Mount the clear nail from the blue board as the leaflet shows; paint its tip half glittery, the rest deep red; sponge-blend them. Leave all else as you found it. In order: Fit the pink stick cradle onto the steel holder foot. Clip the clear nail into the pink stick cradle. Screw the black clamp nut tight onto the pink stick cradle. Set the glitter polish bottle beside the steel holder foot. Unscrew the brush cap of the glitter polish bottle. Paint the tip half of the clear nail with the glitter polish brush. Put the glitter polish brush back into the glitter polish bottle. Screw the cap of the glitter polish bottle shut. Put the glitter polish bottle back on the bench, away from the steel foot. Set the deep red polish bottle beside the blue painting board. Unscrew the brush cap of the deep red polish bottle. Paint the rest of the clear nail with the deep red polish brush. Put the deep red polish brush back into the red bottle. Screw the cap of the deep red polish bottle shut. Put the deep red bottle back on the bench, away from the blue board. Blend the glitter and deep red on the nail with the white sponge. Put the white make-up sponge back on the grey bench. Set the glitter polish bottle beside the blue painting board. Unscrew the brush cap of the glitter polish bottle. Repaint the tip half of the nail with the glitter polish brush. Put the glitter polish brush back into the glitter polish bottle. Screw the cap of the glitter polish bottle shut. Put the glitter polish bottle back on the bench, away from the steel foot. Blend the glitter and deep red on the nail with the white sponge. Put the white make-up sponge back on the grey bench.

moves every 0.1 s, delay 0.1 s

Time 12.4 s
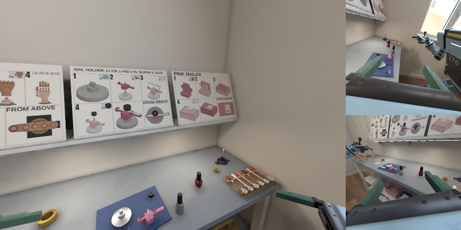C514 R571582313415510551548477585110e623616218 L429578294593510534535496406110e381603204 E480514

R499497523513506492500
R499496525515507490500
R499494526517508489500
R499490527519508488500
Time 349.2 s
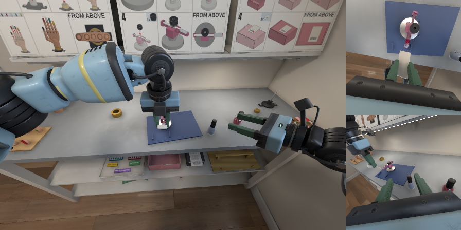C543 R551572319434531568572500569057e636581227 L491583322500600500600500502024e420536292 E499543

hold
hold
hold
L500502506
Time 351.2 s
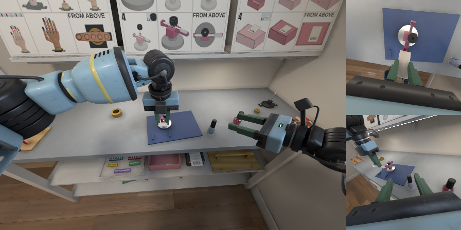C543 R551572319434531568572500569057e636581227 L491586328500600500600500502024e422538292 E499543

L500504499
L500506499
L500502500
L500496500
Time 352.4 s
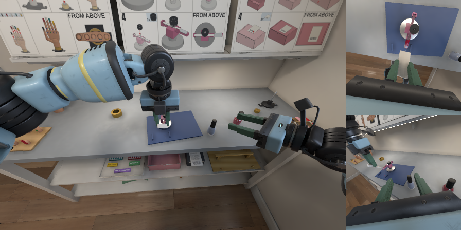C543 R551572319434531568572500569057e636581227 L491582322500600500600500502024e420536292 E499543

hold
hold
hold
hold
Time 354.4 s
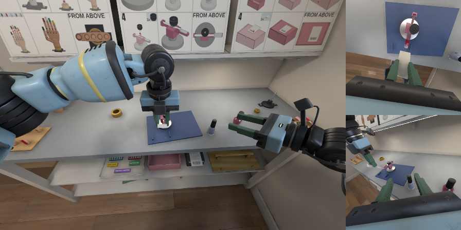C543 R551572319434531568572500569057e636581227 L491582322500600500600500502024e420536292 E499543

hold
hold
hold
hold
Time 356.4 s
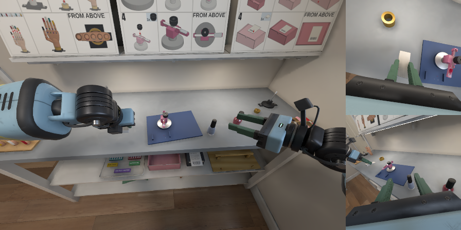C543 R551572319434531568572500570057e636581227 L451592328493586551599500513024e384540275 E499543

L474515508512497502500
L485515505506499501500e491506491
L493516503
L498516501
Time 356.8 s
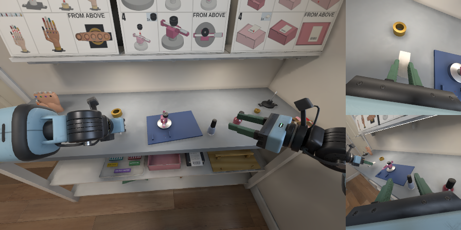C543 R551572319434531568572500569057e636581227 L442598331490577563599500516024e376545268 E499543

L500516500
L500514500
L500511500
L500507500
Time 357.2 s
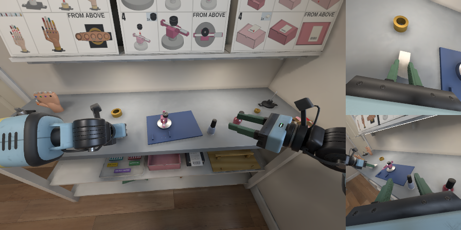C543 R551572319434531568572500569057e636581227 L441605331490577563599500516024e377548268 E499543

hold
hold
hold
L500500500501500500518
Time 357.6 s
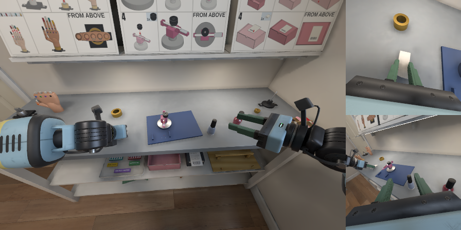C543 R551572319434531568572500569057e636581227 L441606331490577563599500516024e377549268 E499543

hold
hold
hold
hold
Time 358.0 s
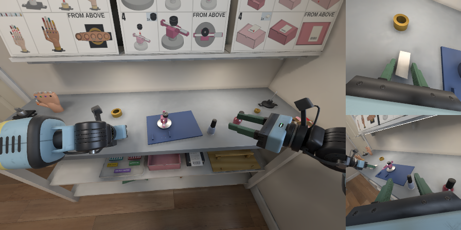C543 R551572319434531568572500569057e636581227 L441606331490576564599500516042e377549268 E499543

L500496500
L500491500
L500482499
L501472496e499486499
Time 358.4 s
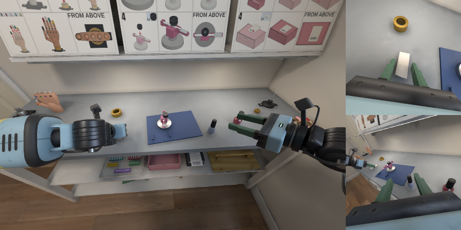C543 R551572319434531568572500569057e636581227 L441603331490576564599500516042e376549268 E499543

L502463491500502500500e495481495
L501459486501505500500e490479489
L500463483503515501500
L500469482506525501500
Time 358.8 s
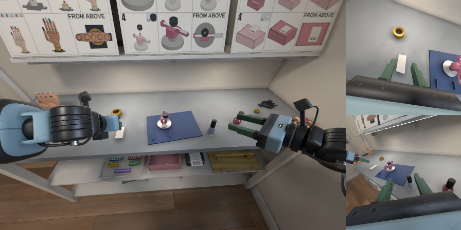C543 R551572319434531568572500570057e636581227 L442590327492576565599500513042e374542265 E499543

L499473482508530500500
L499475482508531499500
L499475481507532498500
L499476479506532498500
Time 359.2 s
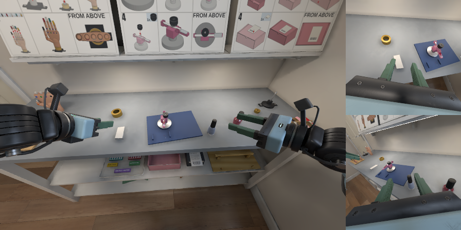C543 R551572319434531568572500570057e636581227 L442576319525568569594500466042e362540247 E499543

L500477478506529497500
L501479478505527496500
L501483483504521497500
L500488489503515498500
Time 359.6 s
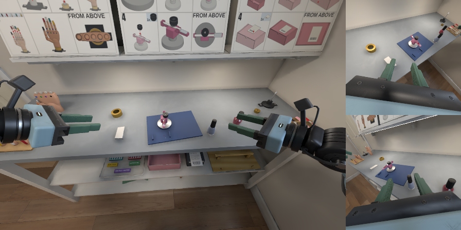C543 R551572319434531568572500570057e636581227 L442566309555560558573500432042e355541227 E499543

L501494494501509499500
hold
hold
L500501500
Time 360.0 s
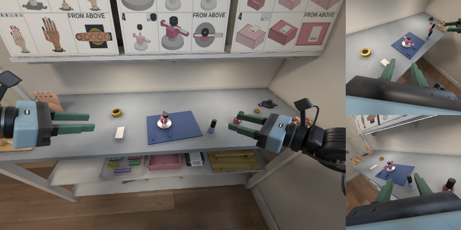C543 R551572319434531568572500569057e636581227 L442564307562558554565500424042e354541223 E499543

hold
hold
L500501500
hold
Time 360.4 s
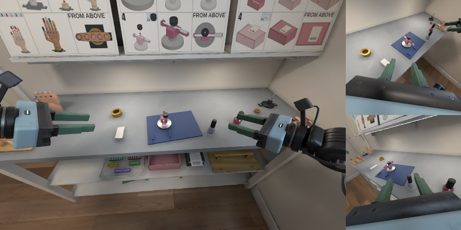C543 R551572319434531568572500569057e636581227 L442564307562558553565500424042e354541223 E499543

L500501499
hold
hold
hold
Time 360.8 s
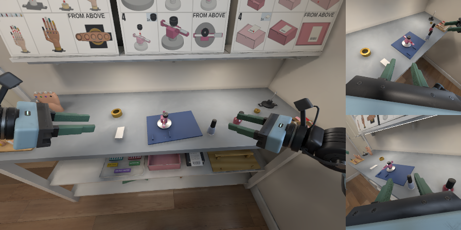C543 R551572319434531568572500569057e636581227 L442564307562558553565500424042e354541223 E499543

hold
hold
hold
hold
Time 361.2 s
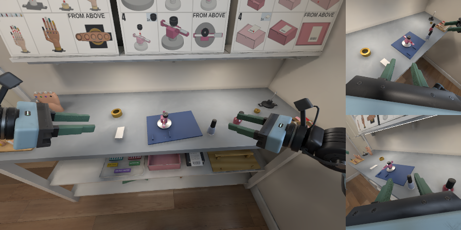C543 R551572319434531568572500569057e636581227 L442564307562558553565500424042e354541223 E499543

hold
hold
hold
hold
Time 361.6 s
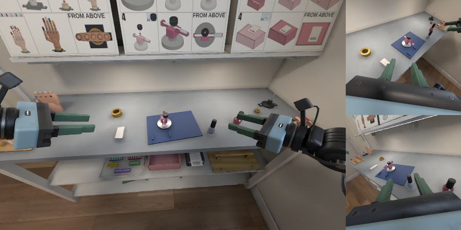C543 R551572319434531568572500569057e636581227 L442564307562558553565500424042e354541223 E499543

hold
hold
hold
hold
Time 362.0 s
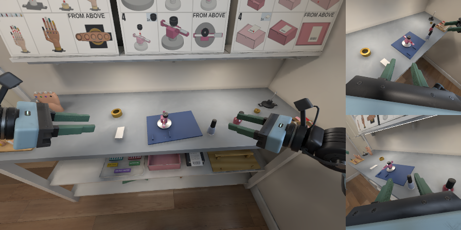C543 R551572319434531568572500569057e636581227 L442564307562558553565500424042e354541223 E499543

hold
hold
hold
hold
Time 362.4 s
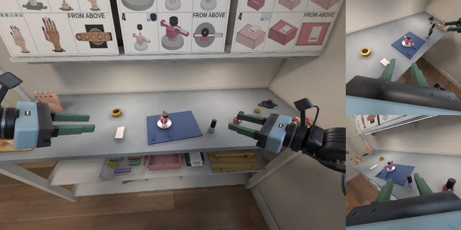C543 R551572319434531568572500569057e636581227 L442564307562558553565500424042e354541223 E499543

done
